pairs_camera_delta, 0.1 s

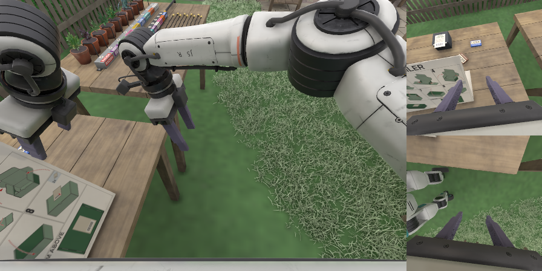R -47 1 520, 27 63 73, 19 -78 60, 71. L -335 7 390, -51 44 74, 18 -78 60, 71. Base. Head 0 53. Camera 1362, 0 -61 -80

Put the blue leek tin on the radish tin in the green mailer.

R: position x=-1 y=+1 z=-1 rotation rx=+0.1 ry=+0.0 rz=-0.1 | L: position x=+0 y=+1 z=-1 rotation rx=+0.1 ry=+0.0 rz=+0.0 | base forward=+22 left=+0 turn_left=-1.3 | head pan=-0.2 tilt=+0.0
